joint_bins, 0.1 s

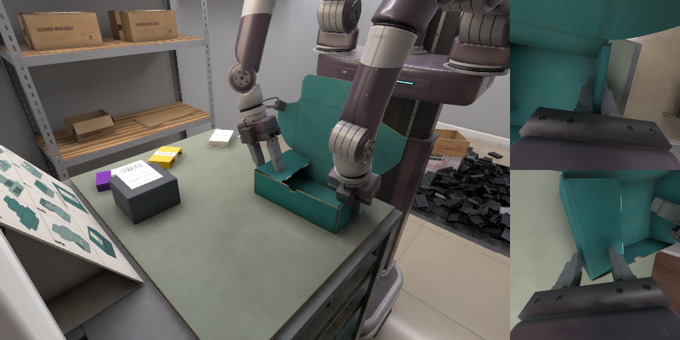R joints 0 43 35 82 46 32 -45, 449 -102 84, -5 38 -92, -5 92 38, 50. L joints -10 68 8 87 9 42 6, 383 107 34, -43 -2 -90, -6 100 0, 13. Torso joints 855. Base. Camera 925 315 449, -61 -60 -51, -70 71 1

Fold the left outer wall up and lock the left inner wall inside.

117 140 113 131 80 131 184 136 128 128 128 128 128 128 128 10 128 128 128 128
